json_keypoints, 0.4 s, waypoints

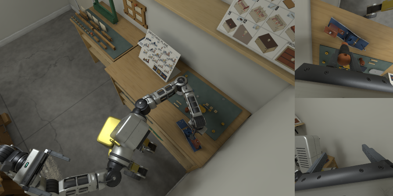R -39 -273 683, 97 6 -24, 8 -99 7, 110. L 417 245 185, 5 11 -99, -92 38 0, 31. Base. Camera 314 -164 1321, -23 41 -88, 93 37 -7
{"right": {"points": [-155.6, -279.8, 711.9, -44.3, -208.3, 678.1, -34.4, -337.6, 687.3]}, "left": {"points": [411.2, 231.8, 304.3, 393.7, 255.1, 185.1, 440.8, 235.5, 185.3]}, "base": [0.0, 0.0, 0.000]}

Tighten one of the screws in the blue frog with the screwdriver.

{"right": {"points": [-155.0, -279.6, 712.0, -43.7, -208.2, 678.2, -33.9, -337.5, 687.4]}, "left": {"points": [404.7, 240.6, 300.4, 415.1, 253.6, 181.1, 419.9, 233.7, 181.1]}}
